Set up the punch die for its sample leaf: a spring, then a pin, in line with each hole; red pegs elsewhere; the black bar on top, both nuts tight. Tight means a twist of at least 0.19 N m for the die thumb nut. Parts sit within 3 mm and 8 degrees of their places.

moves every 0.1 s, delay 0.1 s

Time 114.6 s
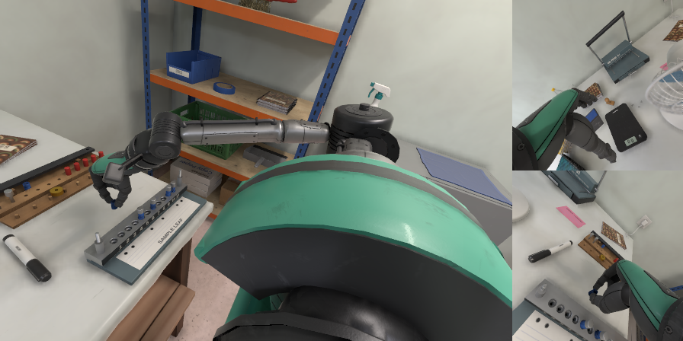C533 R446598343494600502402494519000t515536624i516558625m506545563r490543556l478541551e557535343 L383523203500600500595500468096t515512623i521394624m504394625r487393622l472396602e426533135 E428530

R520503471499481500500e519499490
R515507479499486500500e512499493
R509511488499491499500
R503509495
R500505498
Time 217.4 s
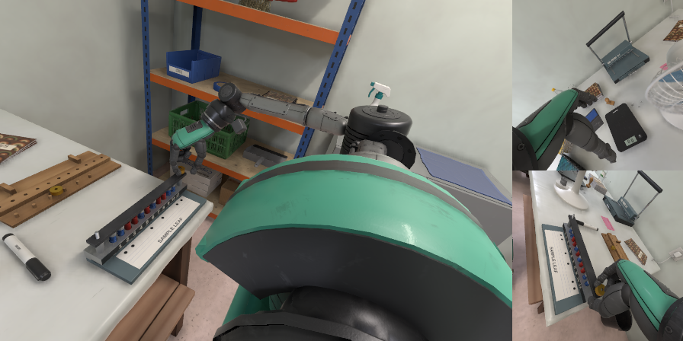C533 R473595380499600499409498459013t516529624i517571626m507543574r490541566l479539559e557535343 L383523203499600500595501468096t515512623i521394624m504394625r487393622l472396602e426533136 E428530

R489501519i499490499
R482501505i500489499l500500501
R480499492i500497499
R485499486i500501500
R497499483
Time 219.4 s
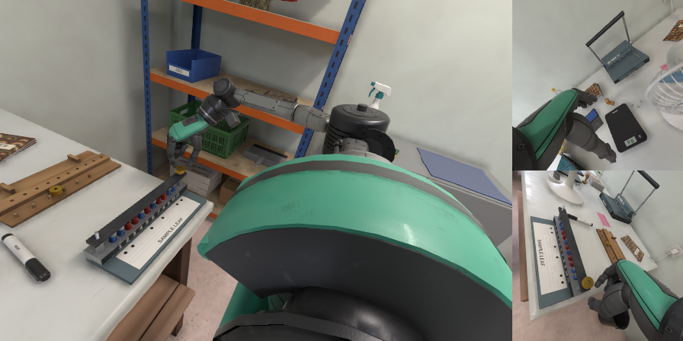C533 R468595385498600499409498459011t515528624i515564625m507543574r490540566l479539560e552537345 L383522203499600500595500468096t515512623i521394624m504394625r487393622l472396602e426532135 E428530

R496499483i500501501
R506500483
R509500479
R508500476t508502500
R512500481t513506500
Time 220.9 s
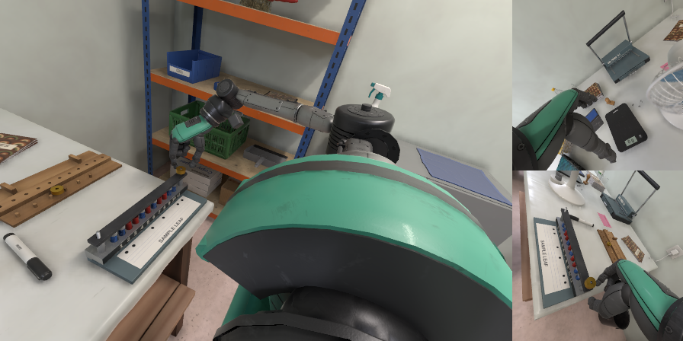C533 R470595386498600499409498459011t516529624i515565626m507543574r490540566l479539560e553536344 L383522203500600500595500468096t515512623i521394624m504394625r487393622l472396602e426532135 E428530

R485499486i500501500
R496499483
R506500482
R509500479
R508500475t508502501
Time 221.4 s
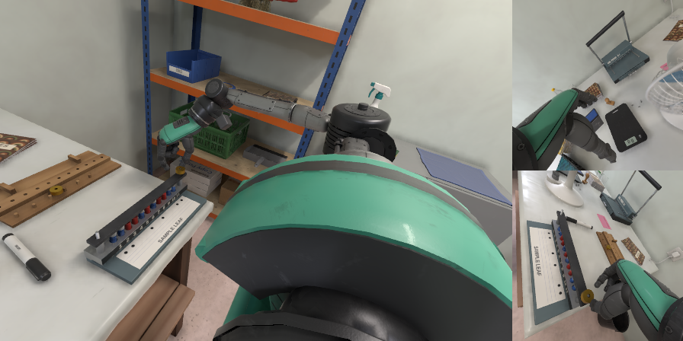C533 R467595380498600500409499460014t506525624i515565625m507543574r490540566l479539560e556535343 L383522203500600500595500468096t515512623i521394624m504394625r487393622l472396602e426532135 E428530

R512499481t513506501
R518499493t512512499e515500492
R520499507t504507499
R515500513t499501500
R504501516t497499500
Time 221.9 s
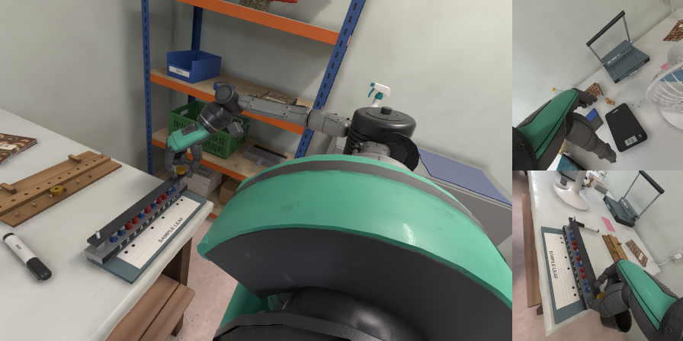C533 R474595376498600500409498460009t518530624i515565625m507543574r490540566l479539560e562535340 L383522203500600500595500468096t515512623i521394624m504394625r487393622l472396602e426532136 E428530

R493501516
R489500511t498499500
R489500507i498499500
R492501502
R495500500i499495500
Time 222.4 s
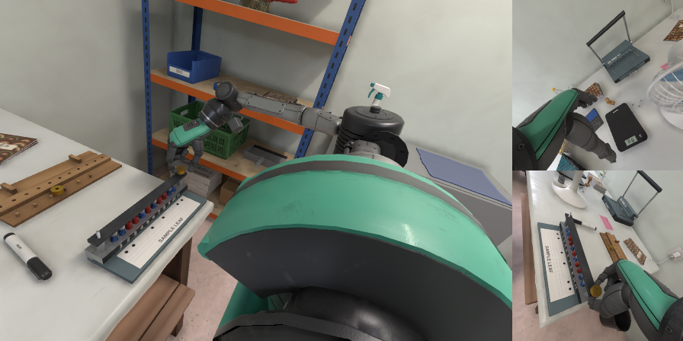C533 R472595380499600499409498459012t515528624i515568626m507543574r490540566l479539560e558536343 L383523203500600500595500468096t515512623i521394624m504394625r487393622l472396602e426532136 E428530

Ri500495500
hold
R500500499
Ri500497499
hold
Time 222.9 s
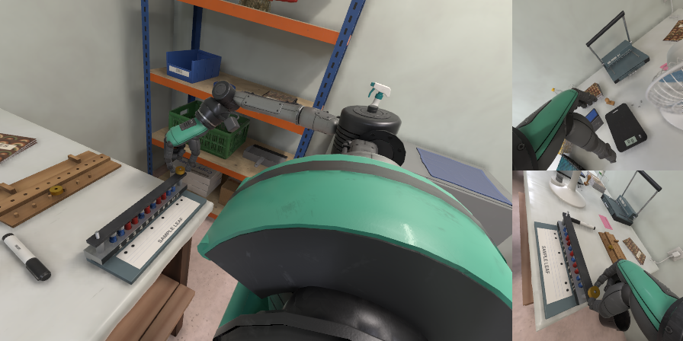C533 R470595380499600499409498460012t515527625i515565626m507543574r490540566l479539560e557536343 L383522203500600500595500468096t515512623i521394624m504394625r487393622l472396602e426532135 E428530

R504500501t500499500i500500499
R509499504i500500499
R511499510
R507499518
R497500518i501492498
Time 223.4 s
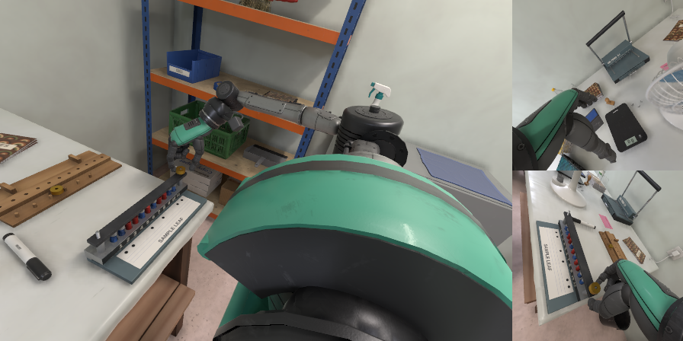C533 R473595384498600499409498459017t515527625i514574626m507543574r490540566l479539560e557536343 L383523203500600500595500468096t515512623i521394624m504394625r487393622l472396602e426532136 E428530

R485501509i501490498
R478500496i501492498
R479499488i500500501
R489499484i500503501
R501500482
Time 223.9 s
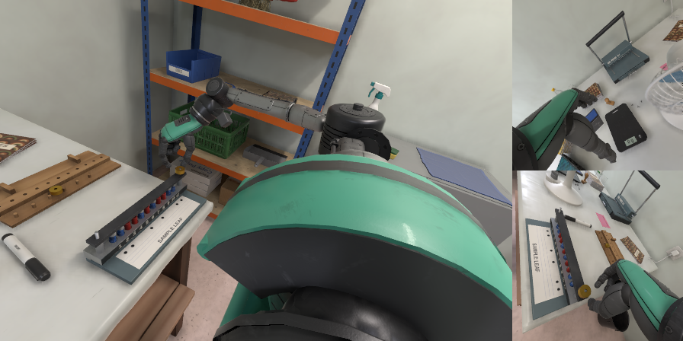C533 R465595382499600499409499459014t514526625i515566625m507543574r490540566l479539560e552537345 L383522203500600500595500468096t515512623i521394624m504394625r487393622l472396602e426532135 E428530

R508499481
R507500476t506502500
R509499478t511505500
R517499486t515511499
R521499501t510513498
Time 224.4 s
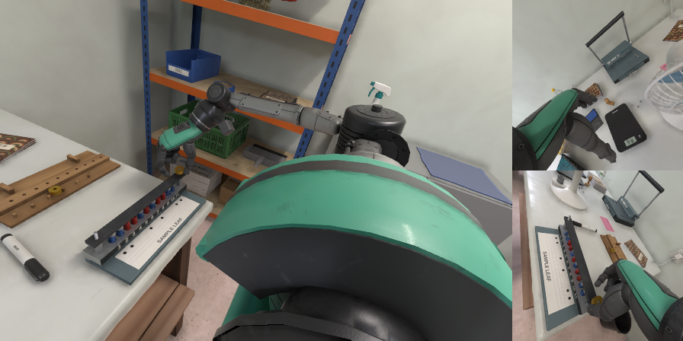C533 R470595374499600500409499459016t516525625i515567625m507543574r490540566l479539560e560534341 L383522203500600500595500468096t515512623i521394624m504394625r487393622l472396602e426532135 E428530

R521500512t501503499
R511500517t497499500
R499500517t496498501
R492500519t497498501
R493499525
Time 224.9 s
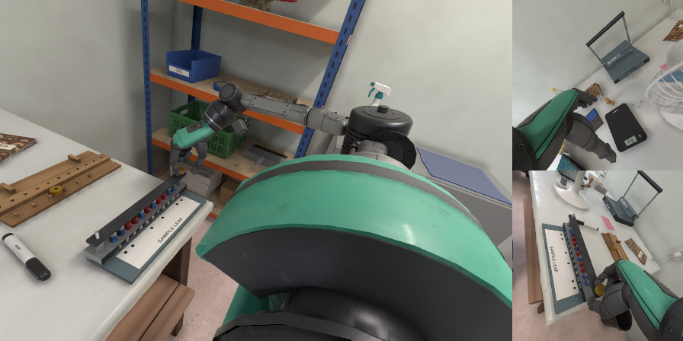C533 R474595380498600499409498459017t516527624i516573626m507543574r490540566l479539560e558535342 L383522203499600500595501468096t515512623i521394624m504394625r487393622l472396602e426533136 E428530

R491501524i498494499
R485501511i499490499
R479500497
R479499487i500499500
R488499484
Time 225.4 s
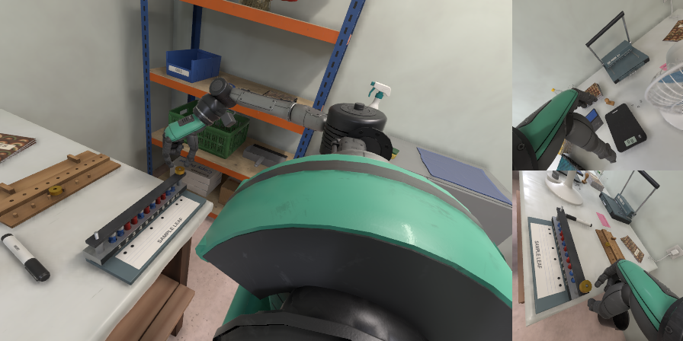C533 R466595384499600499409498460014t515526625i515566625m507543574r490540566l479539560e552537345 L383522203499600500595500468096t515512623i521394624m504394625r487393622l472396602e426532135 E428530

R501500483i500501500
R509500481
R508500476t505502500
R510499478t511504500e518499491
R517499486t515510500
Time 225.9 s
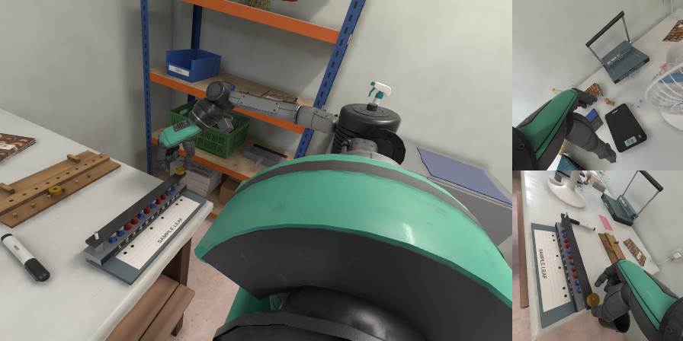C533 R468595375499600500409499459023t510517625i515567625m507543574r490540566l479539560e558535342 L383522203499600500595500468096t515512623i521394624m504394625r487393622l472396602e426532135 E428530

R521498500t510513498
R521500511t501503499
R512500517t497499500
R499500518
R492500519
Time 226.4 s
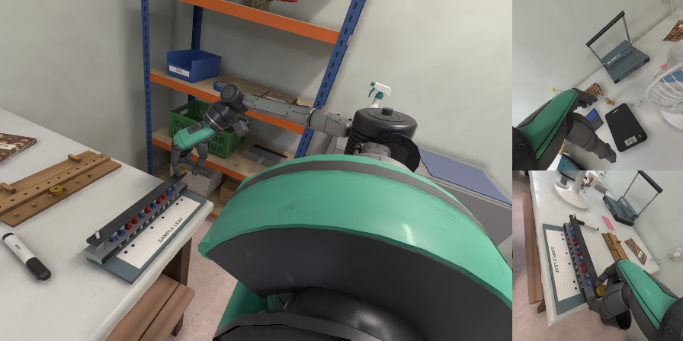C533 R475595379499600498409498459013t516527624i516568626m507543574r490540566l479539560e560535341 L383522203499600500595501468096t515512623i521394624m504394625r487393622l472396602e426532135 E428530

R492500525
R491501524
R484501512i500490498
R479500497
R479499487i500499500
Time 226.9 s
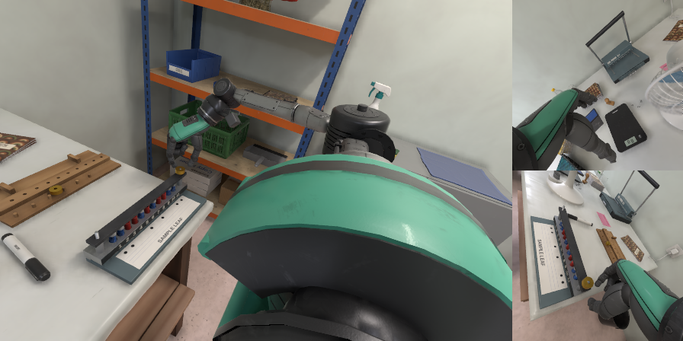C533 R468595385499600499409498459013t515527624i515566625m507543574r490540566l479539560e552537345 L383522203499600500595500468096t515512623i521394624m504394625r487393622l472396602e426532135 E428530

R489499483
R501499482
R508499481
R508500476
R510500478t512503501
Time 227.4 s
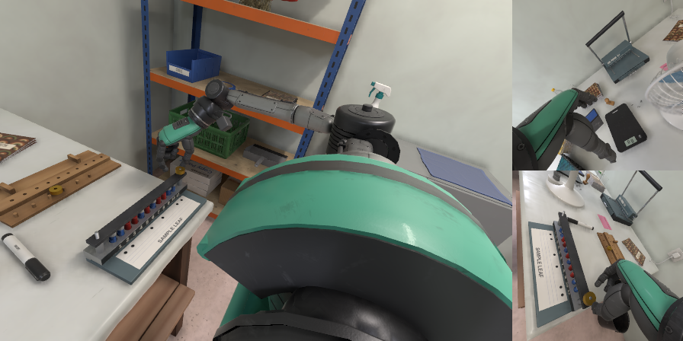C533 R467595377498600500408499460022t503518624i515567625m507543574r490540566l479539560e557535342 L383522203500600500595500468096t515512623i521394624m504394625r487393622l472396602e426532135 E428530

R518499486t516510500
R521498500t512514499
R521499511t501504499
R511500517t497499500
R499501518
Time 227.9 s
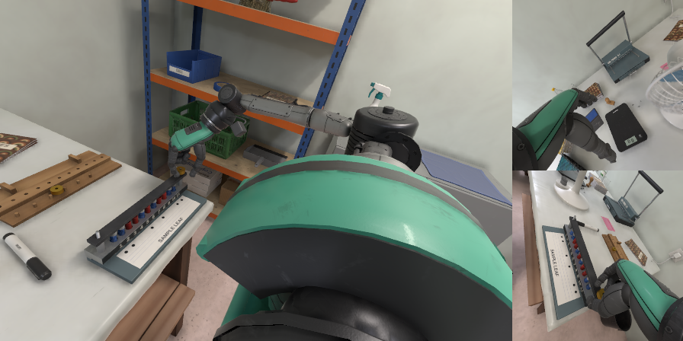C533 R475595378498600499409498460012t517528624i515567625m507543574r490540566l479539560e562534340 L383522203500600500595500468096t515512623i521394624m504394625r487393622l472396602e426532135 E428530

R492500519
R494500525t499499500i499499500
R492501524i499494499
R485501512i499490498
R478500497i500493499
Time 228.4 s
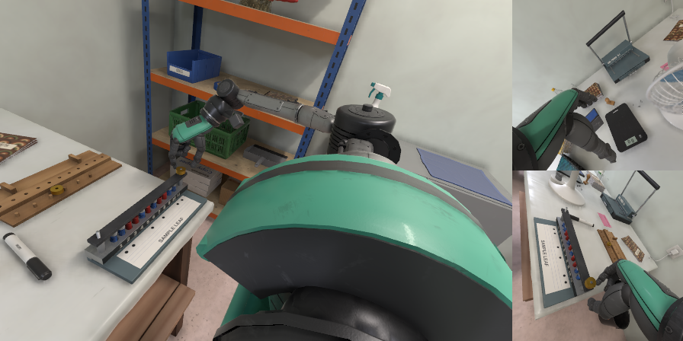C533 R471595386498600499409498459014t515526624i515568625m507543574r490540566l479539560e554536344 L383522203500600500595500468096t515512623i521394624m504394625r487393622l472396602e426532135 E428530

R479499487i500499500
R489499483
R501499482i500501500
R508500481i500501500
R508500476
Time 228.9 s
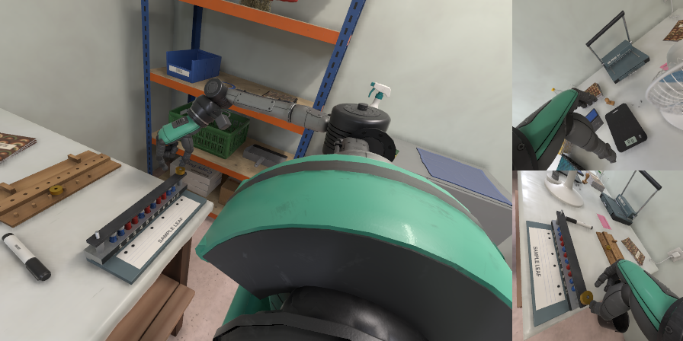C533 R467595379498600500409498460017t506523624i515567625m507543574r490540566l479539560e555536343 L383522203500600500595500468096t515512623i521394624m504394625r487393622l472396602e426532135 E428530

R510500478t511504501e518499491
R517499486t515511500
R521499501t510513499
R521500512t501503499
R512500517t497499500
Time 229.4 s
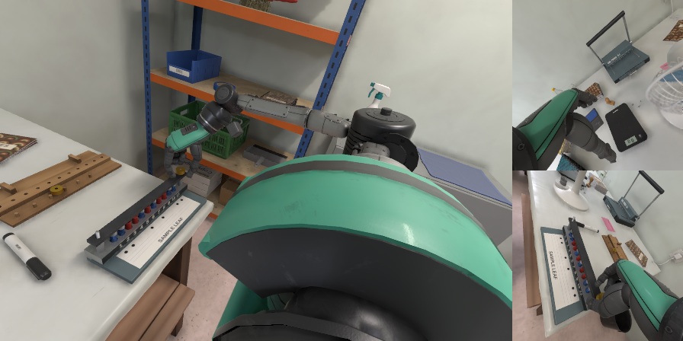C533 R475595376499600500409499460012t519529624i515567625m507543574r490540566l479539560e562535340 L383522203500600500595500468096t515512623i521394624m504394625r487393622l472396602e426532136 E428530

R499500517
R490500512
R487500508t499499500
R490500504i498496499
R493500500i499495499
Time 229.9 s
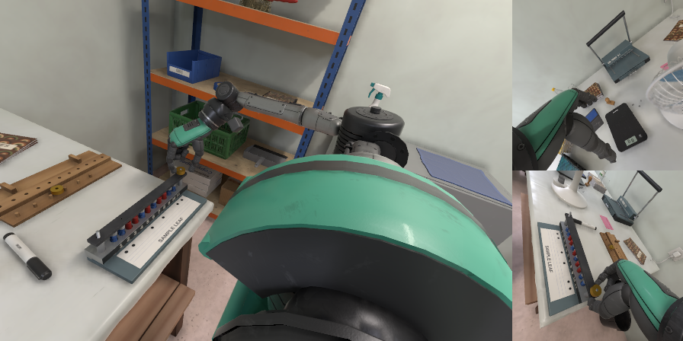C533 R472595380499600499409498459015t516527624i515570625m507543574r490540566l479539560e558536342 L383522203500600500595500468096t515512623i521394624m504394625r487393622l472396602e426532135 E428530

R496500498
Ri500497500
Ri500499500
Ri500501500
hold
Rt499502500i500498500
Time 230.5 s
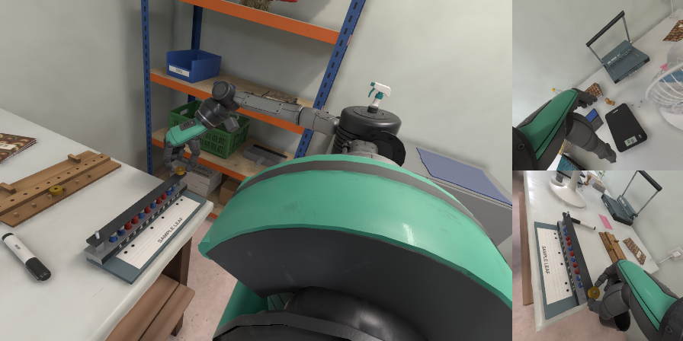C533 R470595380499600499409498460013t515527624i515566625m507543574r490540566l479539560e557536343 L383522203500600500595500468096t515512623i521394624m504394625r487393622l472396602e426532135 E428530

R500500500t499504500i500496500
Rt500504500
Rt500501500i500499500
R500501500t502517495i503484495m500500499r500500498l500500499
Rt504533486i506468485m500500497r500500497l500500497
Rt506544477i509459476r500500497l501500497
Rm500500497r500500497
Rm500500497r500500497l501501498
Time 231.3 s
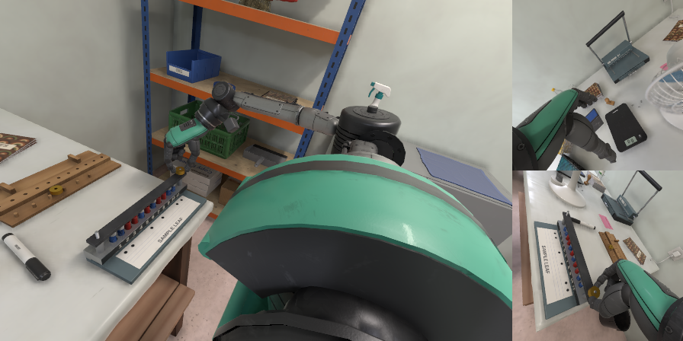C533 R470596380499600499409498460007t515531624i516562624m507544571r490540563l479539557e557536343 L383522203500600500595500468096t515512623i521394624m504394625r487393622l472396602e426532135 E428530

R500499500500503500500m500500497r500500497l500500498
R499499500500506500500m500500497r500500497l500500498
R499500500500511500500m500500497r500500497l500500498
R499500500500515500500
R500500500500518500500m500500497r500501498l500501498
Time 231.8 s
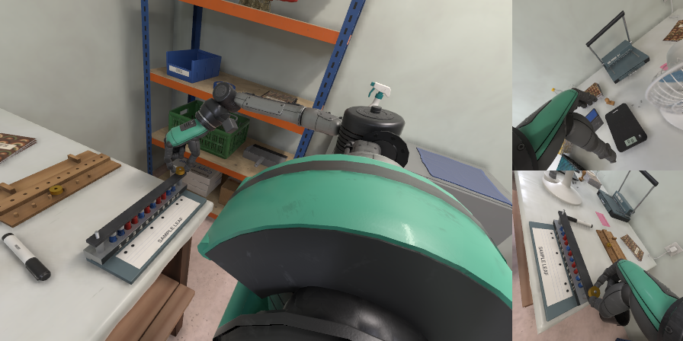C533 R470596380499600499405498469007t514531624i515562624m507544566r490540559l479540554e560535341 L383522203500600500595500468096t515512623i521394624m504394625r487393622l472396602e426532135 E428530

R500500500501519501500
R499500500501519501500
R499500500500519500500t510542477m500501499r499501499l500501499
R499500501500519500500
R500500501500519500500
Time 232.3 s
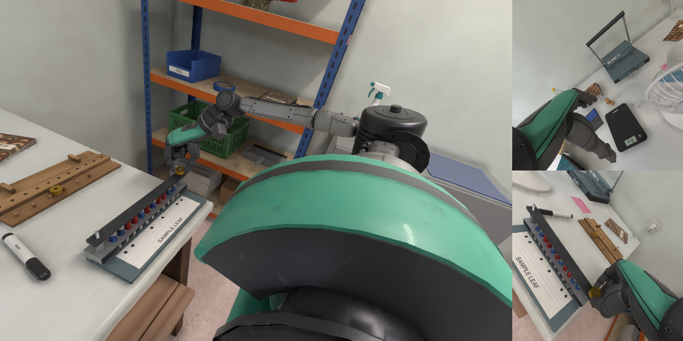C533 R470596380498600500400498501007t512531623i516562624m507544563r490541557l478541552e565531338 L383522203499600500595501468096t515512623i521394624m504394625r487393622l472396602e426532136 E428530

R500500500501519500500r500502499l500500499e508494494
R500500500501519499500
R500500500500519500500
R500500501500519500500
R500500501500519500500
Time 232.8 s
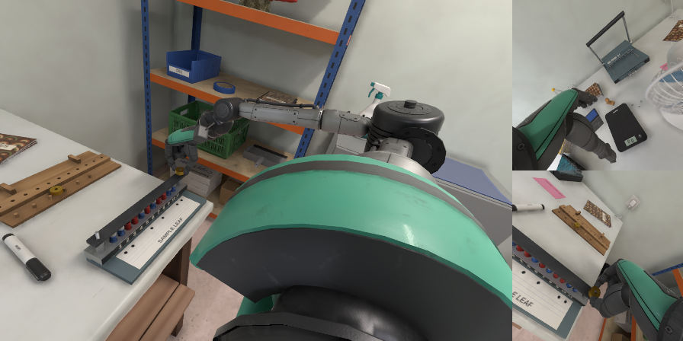C533 R470596380498600500406498534007t513531623i515563624m507545563r490543556l478542551e567528336 L383522203500600500595500468096t515512623i521394624m504394625r487393622l472396602e426533135 E428530

R500500500500519500500
R500500500500519500500
R500500500500519500500
R500500500500519500500
R500500500500519500500
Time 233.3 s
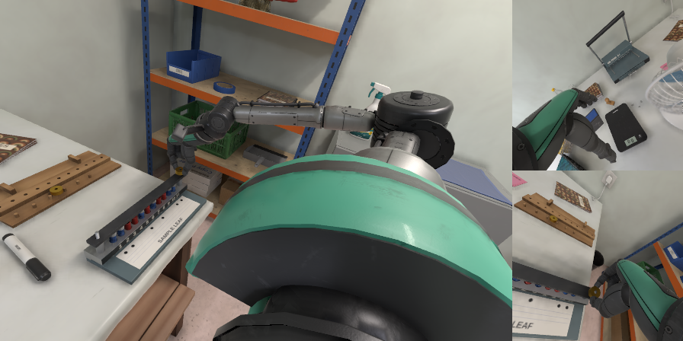C533 R470596380498600501421498562007t513531623i515563624m507545563r490543556l478542551e567525335 L383522203500600500595500468096t515512623i521394624m504394625r487393622l472396602e426533135 E428530

R500500501500519499500t511542477i509461477
R500500500501519499500
R500500500501519500500
R500500500501519501500
R500500500500519500500
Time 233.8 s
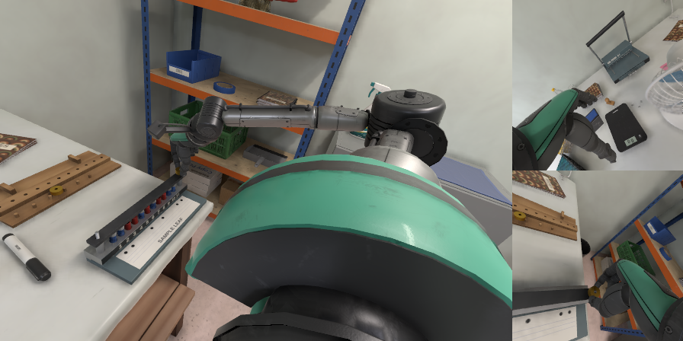C533 R470596380499600502445498584007t516531624i515562624m507545563r490543556l478542551e565526337 L383522203500600500595500468096t515512623i521394624m504394625r487393622l472396602e426533135 E428530

R500500500500519500500
R500500500500519500500
R500500500500519500500
R500500500500519499500
R500500500500519499500
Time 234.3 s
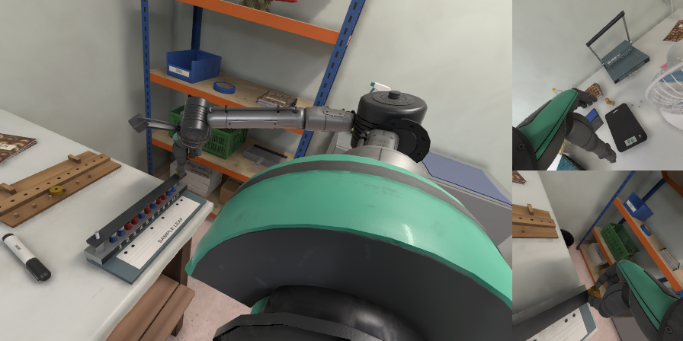C533 R471596380499600502475498597007t516531624i515562624m507545563r490543556l478542551e559529341 L383522203500600500595500468096t515512623i521394624m504394625r487393622l472396602e426533135 E428530

R500500500500519500500
R500500500500519500500
R500499500501519500500
R500500500501519499500
R500500500500519499500
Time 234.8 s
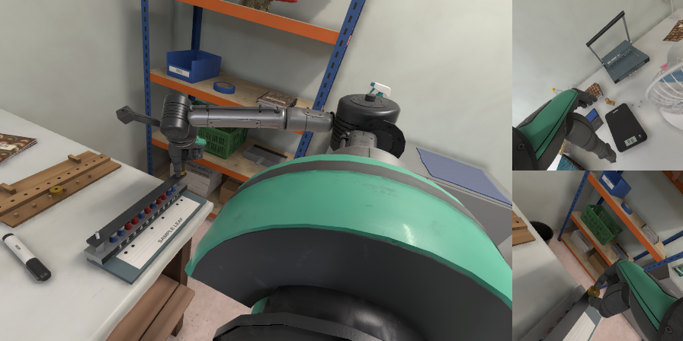C533 R471596380500600502508498600007t516531624i515562624m507545563r490543556l478542551e552533345 L383522203500600500595500468096t515512623i521394624m504394625r487393622l472396602e426533135 E428530

R500499500500518500500
R500499500500511500500
hold
R501499499500501500500
hold
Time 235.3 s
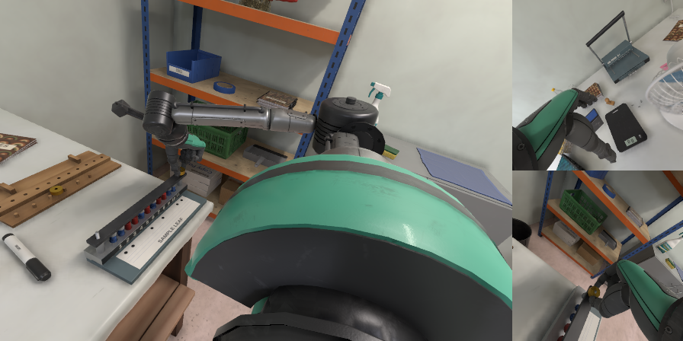C533 R471596380500600501527499596007t514531624i515562624m507545563r490543556l478542551e548535346 L383523203500600500595500468096t515512623i521394624m504394625r487393622l472396602e426532135 E428530

hold
hold
R500499500500499500500t505523492i504478492
R500498500500498500500t499500500i500499500
R501498500500498500500t500499500i500501500
R500498500500498500500t500499500i499501500
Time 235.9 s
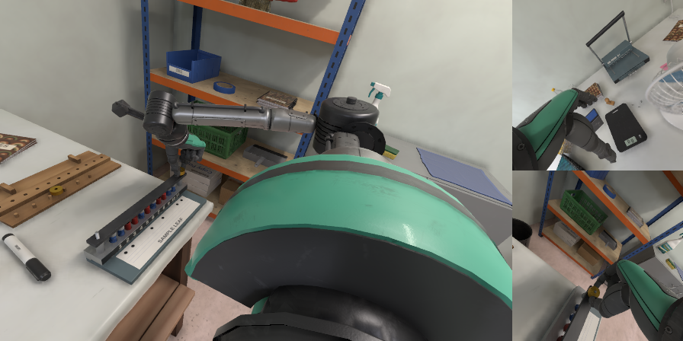C533 R471596380500600501526499597010t514529624i516564625m507545563r490543556l478542551e549535346 L383522203500600500595500468096t515512623i521394624m504394625r487393622l472396602e426533135 E428530

R500499500500497500500t501499499i500501499
R500499500500494500500t501499499i500502499
R501500500500489500500t501494500i500506500m500499504r500498504l500499503
R501500500500484500500t500495501m500500506r500499504e515495494
R500500500500480500500t500497501m499500506r500498507l501498506
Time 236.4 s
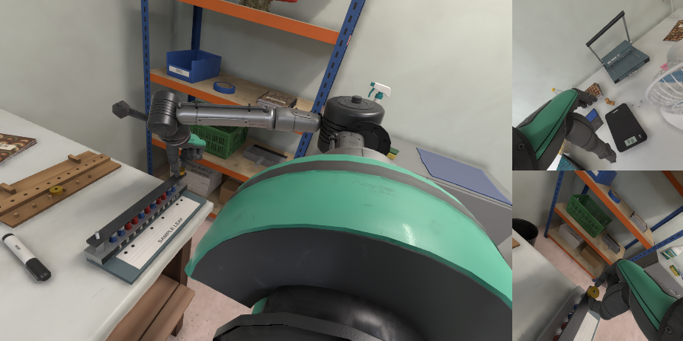C533 R471596380500600502514498599016t515525624i515569624m507544565r490542558l478541552e552533345 L383523203500600500595500468096t515512623i521394624m504394625r487393622l472396602e426533135 E428530

R500499500500479500500i500500501m499500506l501499504
R501499500500479500500m500499505r500500503l500500503
R500499500499479501500m500500502r500500502l500500502
R500499500499479501500m500500502r500500502l501499502
R500500500499479500500l501499502
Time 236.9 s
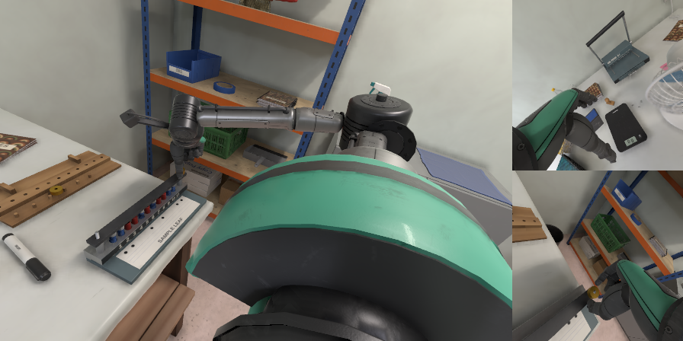C533 R470595380500600501478498598019t515523624i515570626m506543573r490541564l478540558e560529340 L383522203500600500595500468096t515512623i521394624m504394625r487393622l472396602e426532135 E428530

R500500500500480500500r500500501
R500500500500480501500
R500499500500479501500
R500499500500479500500
R501499501500480500500e508498494
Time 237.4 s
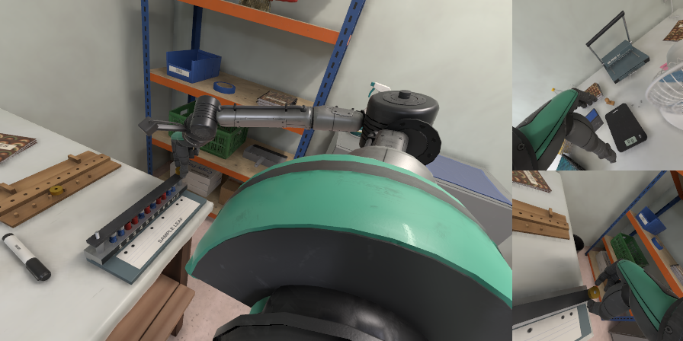C533 R470595380499600502445498583019t515523624i515570626m506543574r490541566l479539559e565525337 L383522203500600500595500468096t515512623i521394624m504394625r487393622l472396602e426532135 E428530

R500499500499480500500
R500499500499484501500
R500499500500488501500
R501500500500494500500
R500500500500497500500
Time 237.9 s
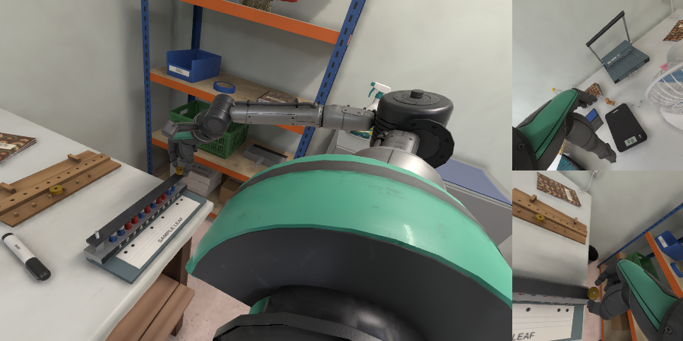C533 R470595380498600501424498565019t515523624i515570626m506543574r490541566l479539559e567525335 L383522203500600500595500468096t515512623i521394624m504394625r487393622l472396602e426532135 E428530

hold
hold
hold
R500501500t500503500i499497500
R500502500t500509500i500491500
Rt500504499i500495499
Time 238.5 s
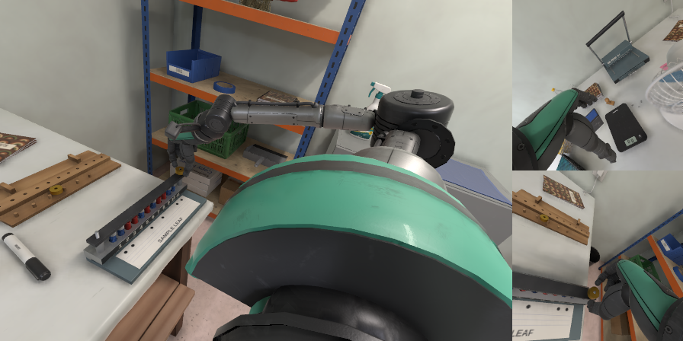C533 R470595380499600501423498564016t515525624i515569626m506543574r490541566l479539559e567525335 L383522203500600500595500468096t515512623i521394624m504394625r487393622l472396602e426532135 E428530

Rt502519495i503481494m500500498r500500498l500501498
Rt504533486i506469485m500500497r500500497l501500497
Rt506543477i508459476m500500497r500500497l501500497
Ri508461477m500500497r500500497l501500498
R498499498t508541478i509461477m500500497r500500497l500500498
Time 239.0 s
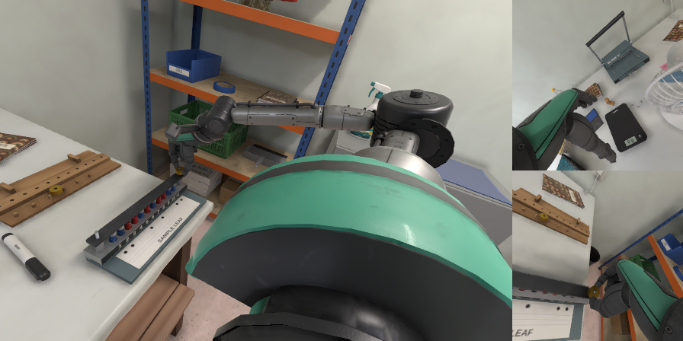C533 R471596381499600501424498565006t513532623i516562624m506544571r490541563l479539556e567525335 L383522203500600500595500468096t515512623i521394624m504394625r487393622l472396602e426532135 E428530

Rm500500497r500500497l500500498
R497499497500500500500m500500497r500500497l500501498
R497499497500502500500
R497499497500506500500m500500497r500501497l500501498
R497499497500511500500
